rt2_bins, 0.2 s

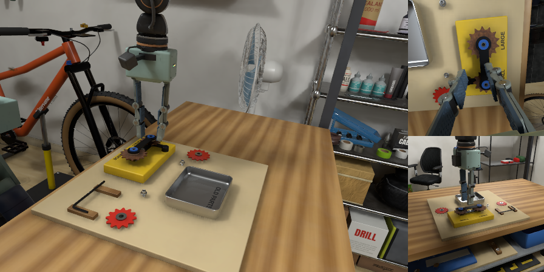R 531 139 101, 1 0 -100, -98 -18 -1, 34. Base. Camera 825 -412 372, -26 88 -41, 94 33 10

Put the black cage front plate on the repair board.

0 117 125 129 128 127 100 192 128 128 128
